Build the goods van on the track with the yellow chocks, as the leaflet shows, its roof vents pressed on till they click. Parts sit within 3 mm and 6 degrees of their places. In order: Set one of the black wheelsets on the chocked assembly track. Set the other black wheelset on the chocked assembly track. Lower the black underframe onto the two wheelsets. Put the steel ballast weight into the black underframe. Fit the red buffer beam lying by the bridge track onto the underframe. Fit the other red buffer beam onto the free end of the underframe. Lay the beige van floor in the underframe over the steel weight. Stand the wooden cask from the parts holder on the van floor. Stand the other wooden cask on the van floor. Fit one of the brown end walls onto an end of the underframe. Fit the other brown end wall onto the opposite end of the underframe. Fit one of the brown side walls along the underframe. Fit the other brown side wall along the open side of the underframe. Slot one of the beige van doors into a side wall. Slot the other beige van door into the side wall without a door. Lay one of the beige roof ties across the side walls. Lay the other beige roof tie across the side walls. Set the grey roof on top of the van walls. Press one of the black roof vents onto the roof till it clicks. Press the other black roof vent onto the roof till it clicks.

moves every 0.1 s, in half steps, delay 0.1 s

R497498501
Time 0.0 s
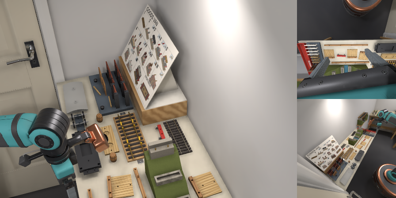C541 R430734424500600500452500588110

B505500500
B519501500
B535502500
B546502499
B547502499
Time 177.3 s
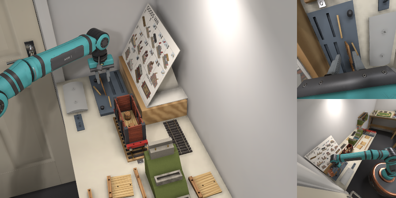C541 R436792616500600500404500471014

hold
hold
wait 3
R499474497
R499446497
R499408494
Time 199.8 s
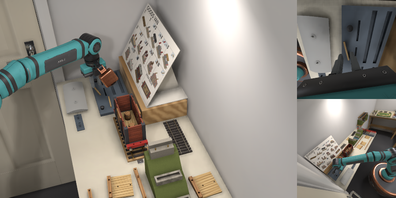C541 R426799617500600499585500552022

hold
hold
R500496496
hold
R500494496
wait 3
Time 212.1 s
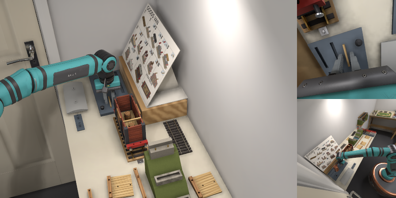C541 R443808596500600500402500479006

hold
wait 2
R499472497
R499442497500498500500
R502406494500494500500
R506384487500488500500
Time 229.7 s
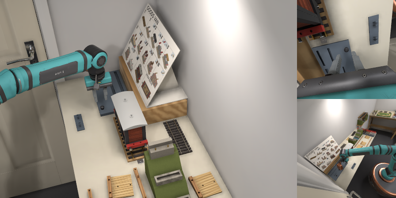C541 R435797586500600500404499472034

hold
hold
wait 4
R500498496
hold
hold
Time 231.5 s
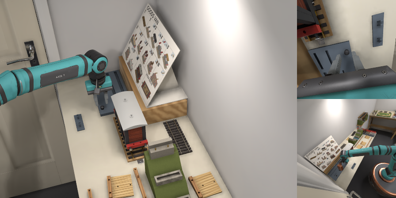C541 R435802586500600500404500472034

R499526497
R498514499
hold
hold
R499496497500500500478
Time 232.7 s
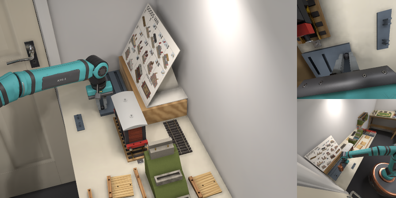C541 R435807585500600500404500472017

R500410496
R505390492500498500500
R515376484500492500500
R525376473500488500500
R539382458500480500500
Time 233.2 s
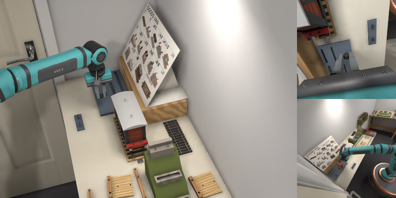C541 R437783583500600500405500468017

R551394447500476500500
R564408434500468500500
R574422426500464500500
R579436418500460500500
R583450415500460500500
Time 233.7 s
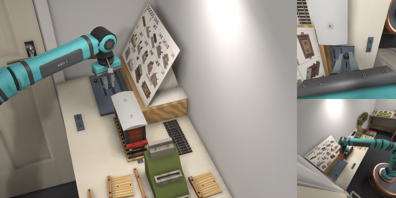C541 R452762569500600501416500445017

R578472419498462499500
R569492430498466499500
R544516454498478499500
R520530477
R503526495
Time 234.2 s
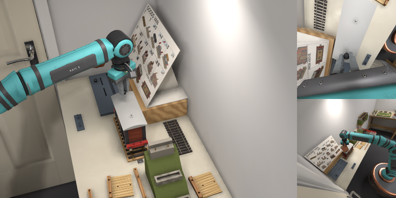C541 R465762556500600501431500428017

R498512499
hold
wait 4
R497498501
hold
hold
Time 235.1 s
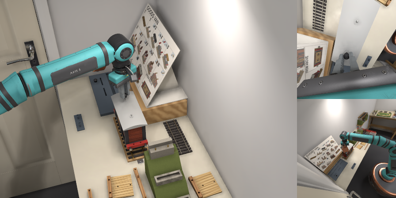C541 R465764556500600500431500428017

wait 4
R498500499
R497504498500498500500
R497508498
R497508498
R498508499
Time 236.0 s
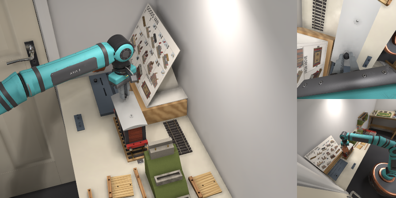C541 R465765556500600500431500427017

R498508499
R498510499
R498510499
R498508499
hold
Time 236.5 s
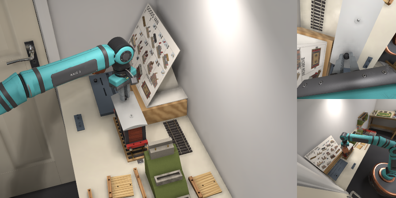C541 R465768556500600500431500427017

hold
R498504499
R498510499
R498514499
R498518499
hold
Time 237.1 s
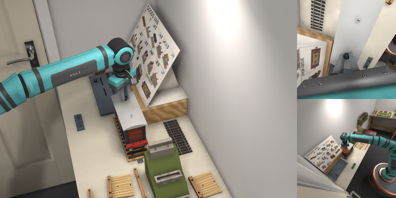C541 R465768556500600501431501427017

hold
R498508499
R498502499
R498500499
hold
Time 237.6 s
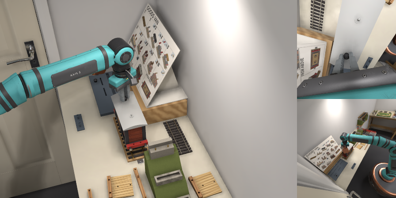C541 R465768556500600500431500427017

hold
R498496499
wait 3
R497496498500500500512
hold
hold
R498498499
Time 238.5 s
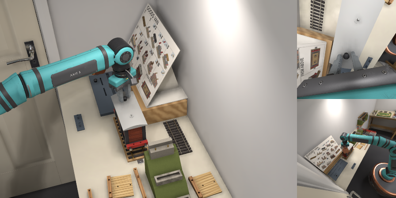C541 R465768556500600500431500427029

R500490500
R499468502
R491454513500496500500
R472458546500488500500
R454478582500478500500
R441502607500472500500
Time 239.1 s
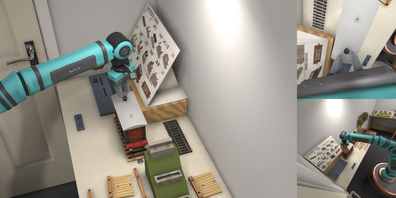C541 R462762561500600500435500424029

R435518615500470500504
R434528617500468500500
R435528620500468500500
R435526620500468500500
R435526620502470501500
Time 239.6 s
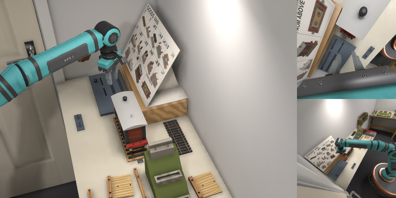C541 R448766588500600499455499411033

R434526617502468501500
R434526617503468499500
R434526617503468499500
R437530616502470501500
R439540610502470501500
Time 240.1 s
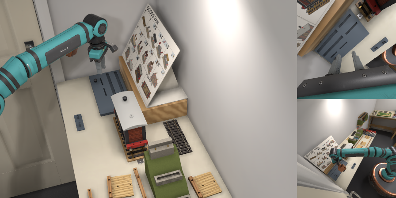C541 R433773615500600500479500402033

R445558600500472500500
R454578580500478500500
R469590556502486501500
R483588530502492501500
R492568512
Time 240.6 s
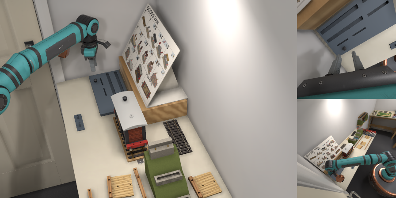C541 R423790635500600500496500400033

R496536502
hold
hold
hold
hold
hold
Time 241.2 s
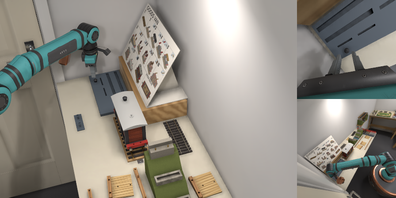C541 R422797636500600500497500400033

R500496496
hold
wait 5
R500512496
R500526496
R499538497
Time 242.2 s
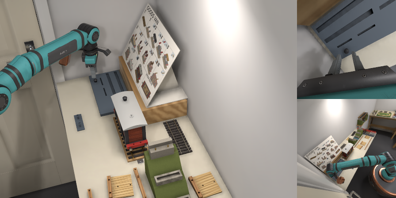C541 R422799636500600500497500400033

R499538497
R499532497
R499526497
hold
hold
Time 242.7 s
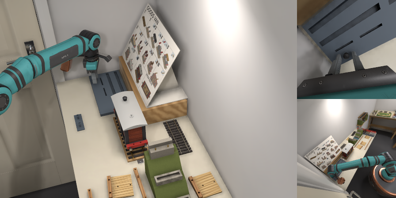C541 R422807636500600500497500400033

R499498497
R499498497500500500478
hold
hold
hold
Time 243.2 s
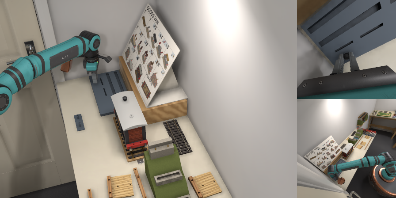C541 R422807636500600500497500400018

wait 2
R499470497500500500490
R499440497
R502402494
R504380486
R512370470
R521372452500502500500
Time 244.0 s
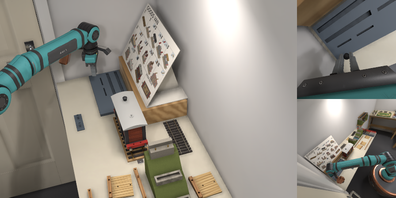C541 R423790635500600500497500400017

R532388428500504500500
R541408410500506500500
R550432392500506500500
R554450383500508500500
R556468376500508500500
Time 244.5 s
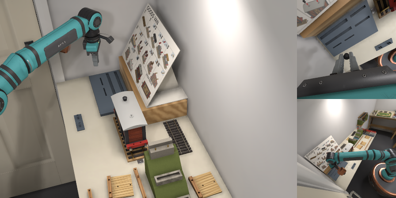C541 R432768616499600500494500400017

R557476375498508499500
R558480373499508497500
R560482374498508499500
R558482373500508500500
R560482374500506500500
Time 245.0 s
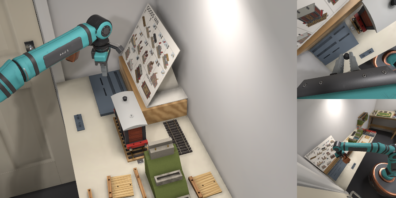C541 R445763588500600500488500401017

R558482373500506500500
R558482373498508499500
R557482375498508499500
R557482375498508499500
R558482376498508499500
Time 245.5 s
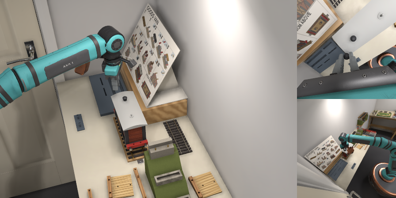C541 R459760560500600501482501402017

R558484376498508499500
R556494384498508499500
R547506397500506500500
R531526434
R513536468
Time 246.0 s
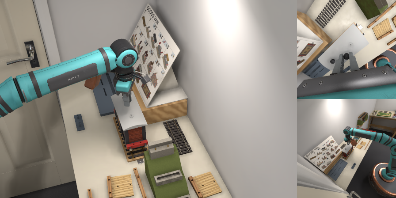C541 R472759533499600501477501403017

R500528493
hold
R497500501
hold
hold
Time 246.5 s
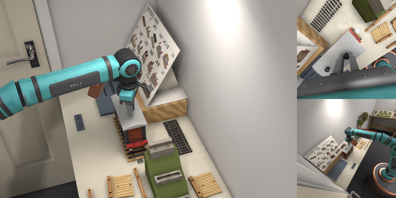C541 R472764531500600500477500403017

hold
hold
R496496502
hold
hold
hold
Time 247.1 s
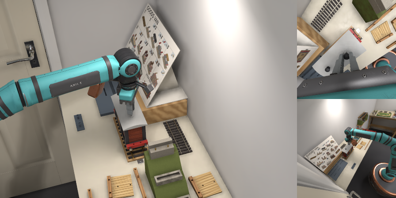C541 R472764532500600500477500403017

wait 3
R498500499
R498504499
R498508499
R497510501
R497510501
R497510501
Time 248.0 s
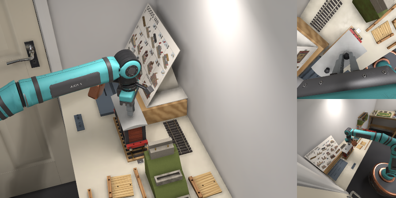C541 R472766532500600500477500403017

R498510499
R498510499
R498506499
R498502499
R498498499
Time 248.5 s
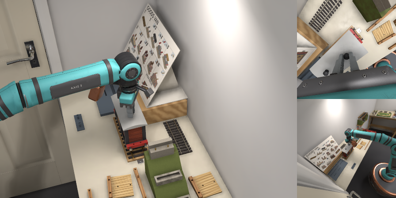C541 R472768532500600500477500403017

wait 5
R497504501
R497508501
R498514499
R498518499
hold
R498518499
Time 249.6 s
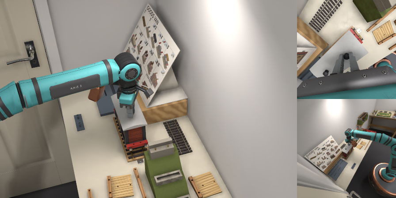C541 R472768532500600501477501403017

hold
hold
R498510499
R498502499
hold
R498500499
hold
hold
R498498499
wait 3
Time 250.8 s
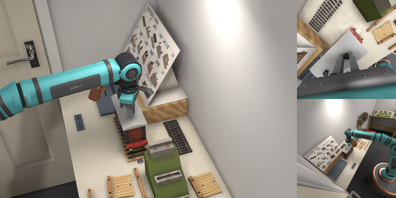C541 R472768532500600500477500403017

R498498499500500500512
hold
hold
R496496500
R496488500
R497466501
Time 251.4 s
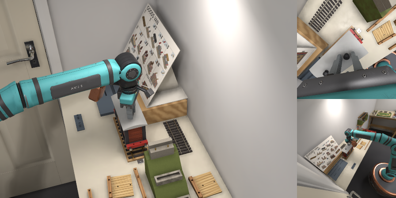C541 R472768532499600500477500403029

R494436498
R483404496
R464386489
R438384482
R421400478498502499521
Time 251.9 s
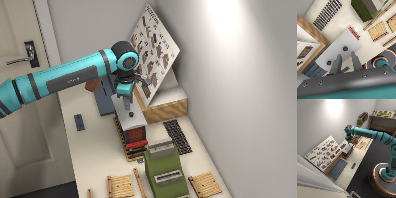C541 R469751531500600500477500403029

R415426476
R423458479500500500500
R441494484
R460516488
R480518494
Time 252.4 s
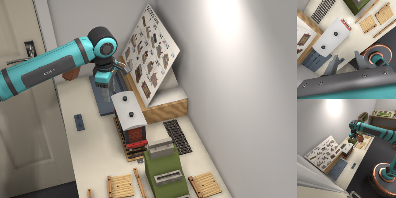C541 R452739526500600500476500403050

hold
R497498498
hold
hold
hold
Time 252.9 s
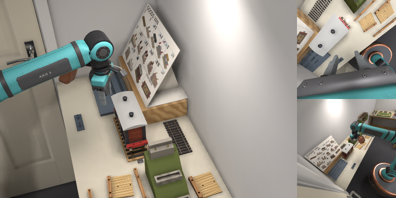C541 R451741526500600500476500403050

hold
hold
hold
hold
hold
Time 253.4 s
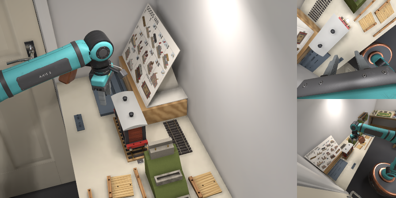C541 R451741525500600500476500403050

done
